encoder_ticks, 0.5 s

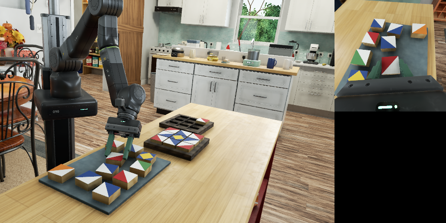R joints -13 61 92 -94 35 -40, 695 18 39, 52 -47 -71, -66 -75 0, 49. Torso joints 483. Base. Camera 1415 -279 422, -80 53 -28, 53 84 8
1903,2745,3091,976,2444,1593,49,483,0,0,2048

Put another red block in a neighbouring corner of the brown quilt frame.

1896,2696,3114,1006,2422,1539,38,483,0,0,2048
